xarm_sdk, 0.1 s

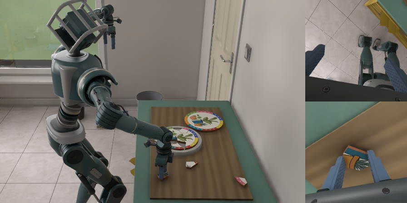R 223 -527 37, 0 -1 -100, 73 68 -1, 41. L 329 301 399, 0 -1 -100, 0 -100 1, 110. Base. Camera -418 -1526 1033, 45 77 -47, 87 -50 1
right.set_servo_cartesian([223.2, -526.7, 37.3, -179.6, 0.2, 133.1])
right.set_gripper_position(317)
left.set_servo_cartesian([329.2, 300.6, 398.7, 179.5, -0.1, -0.1])
left.set_gripper_position(850)
base.move(0.0, 0.0, 0.0)

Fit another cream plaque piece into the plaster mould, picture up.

right.set_servo_cartesian([225.2, -524.2, 60.3, -179.6, 0.2, 133.1])
right.set_gripper_position(271)
left.set_servo_cartesian([328.9, 300.5, 398.6, 179.5, -0.1, -0.1])
